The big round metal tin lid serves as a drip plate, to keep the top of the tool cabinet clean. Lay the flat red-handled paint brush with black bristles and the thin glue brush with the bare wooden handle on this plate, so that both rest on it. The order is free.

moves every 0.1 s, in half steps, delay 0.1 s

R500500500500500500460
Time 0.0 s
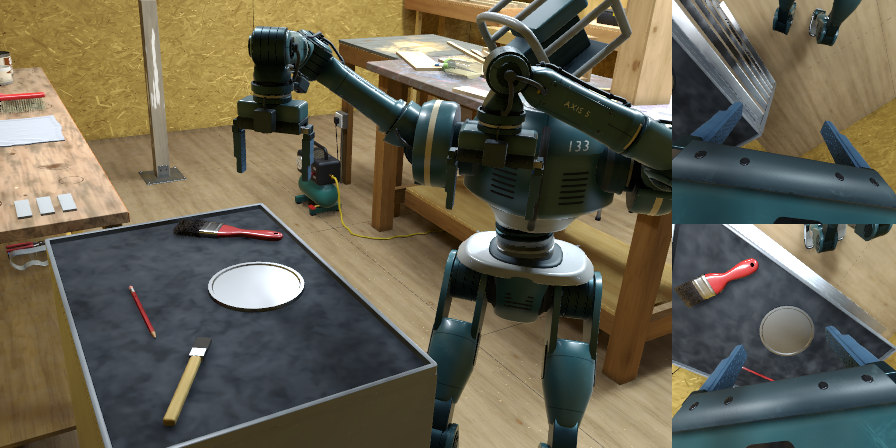C525 R475604521500600501596500471110e486564594 L562604487500600500596500471110e630580484

R494510513500512500460
R484524532500532500460
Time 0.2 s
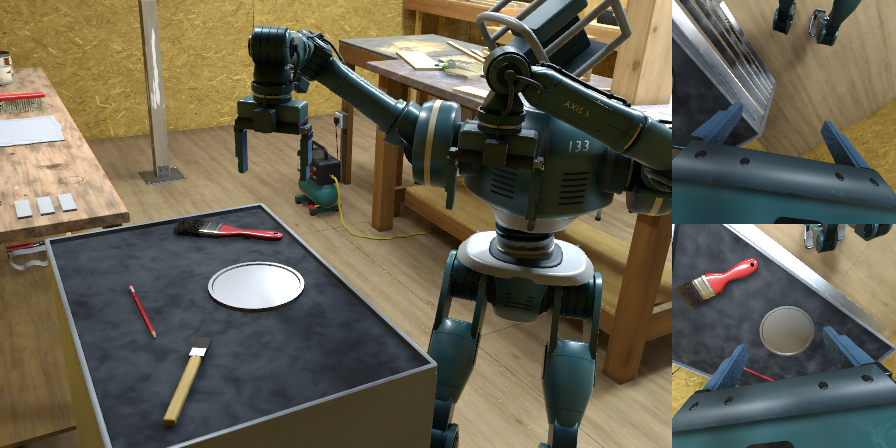C525 R475604521500600501596500471099e486564594 L562604487500600500596500471110e630580484

R472538554500552500460
R463548569500566500465
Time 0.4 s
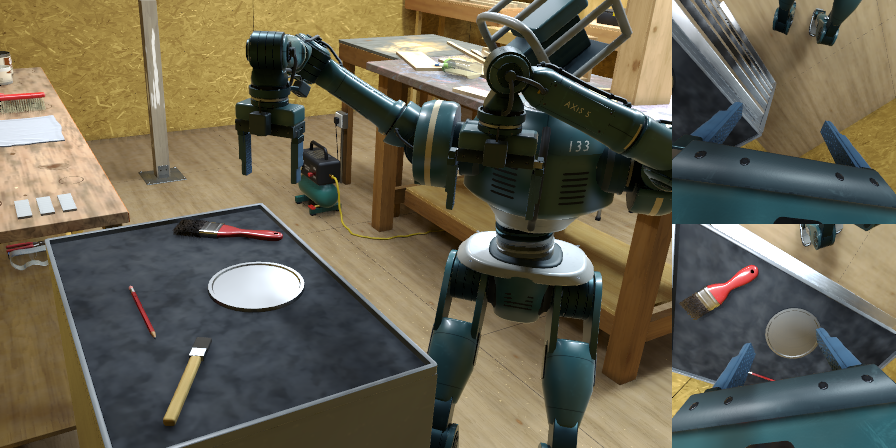C525 R473607526500600501590500457081e485567597 L562604486500600500596500471110e630580484

R463554573500572498500e490556565
R463554573500572498500e504538566
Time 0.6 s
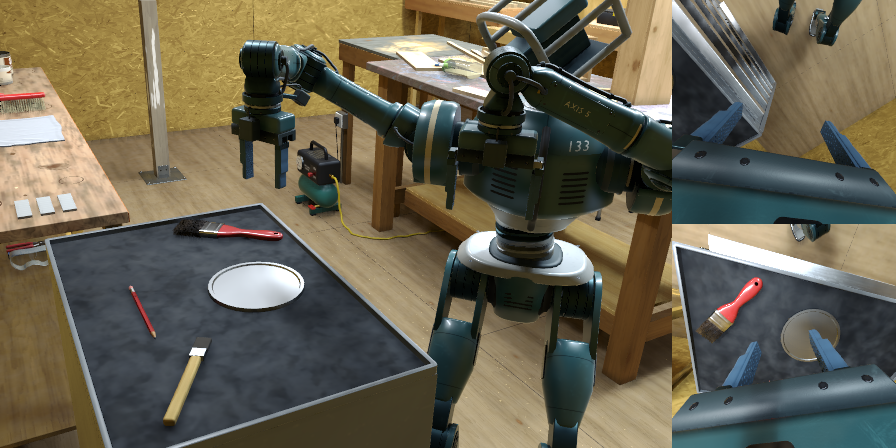C525 R469612533500600500577500436063e483573603 L562604487500600500596500471110e630580484

R462554574500572500500e519520566
R462556576500574500500e529504564
